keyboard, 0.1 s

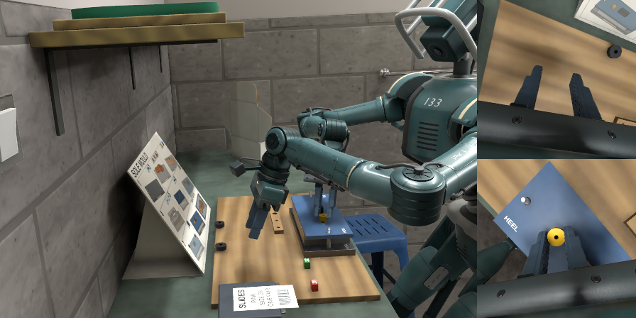R 194 452 1109, -16 94 -31, -88 0 48, 21. L 12 424 969, -35 94 3, -12 -8 99, 38. Base. Camera 547, -1 26 97, 100 5 0

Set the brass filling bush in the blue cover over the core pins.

R> f3 x4
